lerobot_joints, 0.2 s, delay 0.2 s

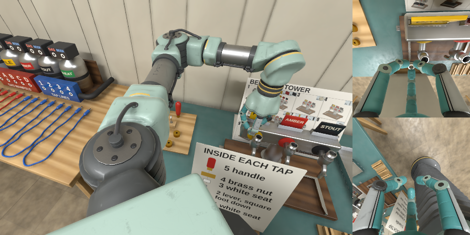R joints 116 54 -92 118 -110 123 31, 396 -259 370, 0 0 -100, -99 14 0, 24, tips 0 -20 147, 17 10 147, -17 10 146. L joints 93 62 -88 113 -125 115 1, 439 327 243, 0 0 -100, 98 -22 0, 11, tips 0 13 146, 12 -6 146, -12 -6 146. Torso joints 385. Base. Head 67 44. Camera 58 76 663, 28 66 -70, 92 -40 0
{"right_j1.pos": 115.9, "right_j2.pos": 54.3, "right_j3.pos": -92.1, "right_j4.pos": 118.5, "right_j5.pos": -110.4, "right_j6.pos": 123.4, "right_j7.pos": 31.1, "right_grip.pos": 17, "right_thumb_x.pos": 0.0, "right_thumb_y.pos": -20.0, "right_thumb_z.pos": 146.9, "right_index_x.pos": 17.0, "right_index_y.pos": 10.3, "right_index_z.pos": 146.5, "right_middle_x.pos": -17.0, "right_middle_y.pos": 9.6, "right_middle_z.pos": 146.4, "left_j1.pos": 92.9, "left_j2.pos": 61.8, "left_j3.pos": -87.7, "left_j4.pos": 113.1, "left_j5.pos": -125.1, "left_j6.pos": 115.1, "left_j7.pos": 0.8, "left_grip.pos": 8, "left_thumb_x.pos": 0.0, "left_thumb_y.pos": 13.4, "left_thumb_z.pos": 146.1, "left_index_x.pos": 11.6, "left_index_y.pos": -6.3, "left_index_z.pos": 146.5, "left_middle_x.pos": -12.4, "left_middle_y.pos": -6.2, "left_middle_z.pos": 146.4, "t1.pos": 385.0, "forward.pos": 0.0, "left.pos": 0.0, "turn_left.pos": 0.0, "pan.pos": 66.6, "tilt.pos": 44.1}

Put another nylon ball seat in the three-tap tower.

{"right_j1.pos": 116.0, "right_j2.pos": 54.4, "right_j3.pos": -92.0, "right_j4.pos": 118.5, "right_j5.pos": -110.4, "right_j6.pos": 123.4, "right_j7.pos": 31.2, "right_grip.pos": 16, "right_thumb_x.pos": 0.0, "right_thumb_y.pos": -20.2, "right_thumb_z.pos": 146.9, "right_index_x.pos": 16.3, "right_index_y.pos": 9.9, "right_index_z.pos": 146.3, "right_middle_x.pos": -16.9, "right_middle_y.pos": 9.7, "right_middle_z.pos": 146.4, "left_j1.pos": 96.1, "left_j2.pos": 44.0, "left_j3.pos": -88.2, "left_j4.pos": 94.7, "left_j5.pos": -124.9, "left_j6.pos": 117.5, "left_j7.pos": -1.1, "left_grip.pos": 0, "left_thumb_x.pos": 0.0, "left_thumb_y.pos": 6.1, "left_thumb_z.pos": 142.8, "left_index_x.pos": 2.9, "left_index_y.pos": -1.2, "left_index_z.pos": 141.2, "left_middle_x.pos": -3.9, "left_middle_y.pos": 0.1, "left_middle_z.pos": 141.4, "t1.pos": 385.0, "forward.pos": 0.0, "left.pos": 0.0, "turn_left.pos": 0.0, "pan.pos": 66.5, "tilt.pos": 44.1}
